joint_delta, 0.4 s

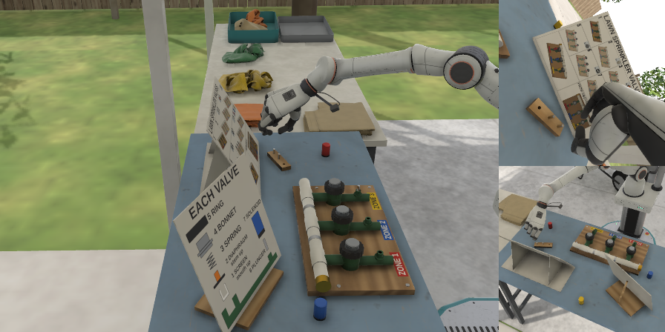R joints 33 55 52 30 42 -101, 837 -405 942, 24 -34 -91, 91 41 9, 8, tips 25 45 155, 25 88 157, 8 62 105, -14 57 94, -30 55 84. Torso joints 503. Base. Camera 887 1140 1723, 2 -86 -51, -100 -2 -1

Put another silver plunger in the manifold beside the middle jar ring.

R504540491550484448499t500500500i500500500m500500500r500501500l500500500 B500500500
